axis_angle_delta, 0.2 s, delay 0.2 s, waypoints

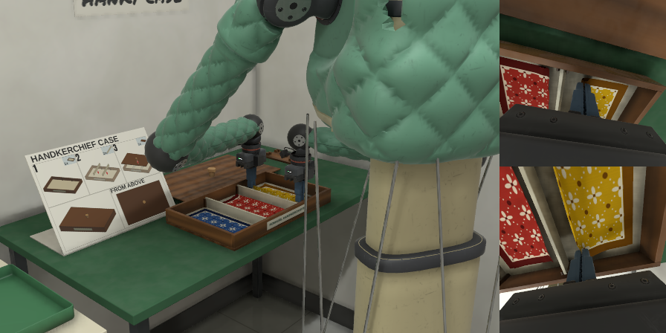R 529 -9 43, 0 0 -100, 49 -87 0, 2. L 713 96 43, 0 0 -100, 50 -87 0, 2. Base. Camera -1038 704 726, 90 -31 -32, -33 -94 -1

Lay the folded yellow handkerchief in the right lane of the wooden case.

right position: -0.4 0.7 -1.6; rotation: 0.43 0.12 -0.90 0.5; gripper: 0.0
left position: -0.5 0.7 -1.6; rotation: 0.45 0.15 -0.88 0.7; gripper: 0.0
base: 0.0 0.0 0.0
